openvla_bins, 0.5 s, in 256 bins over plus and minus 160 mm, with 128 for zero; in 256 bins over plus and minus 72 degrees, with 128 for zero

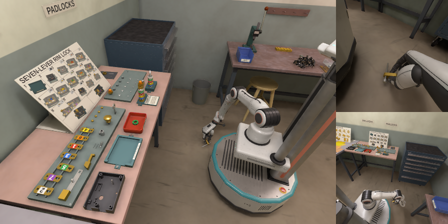R 417 301 1842, 8 92 37, -97 15 -17, 0, tips 20 67 174, 24 96 177, 9 64 89, -15 61 80, -31 59 73. Base. Camera 1443, 3 -76 -65

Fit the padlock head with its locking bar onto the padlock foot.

128 107 109 136 140 118 0 128 128 128 128 128 128 128 128 128 128 128 128 128 128 128 128 128 128
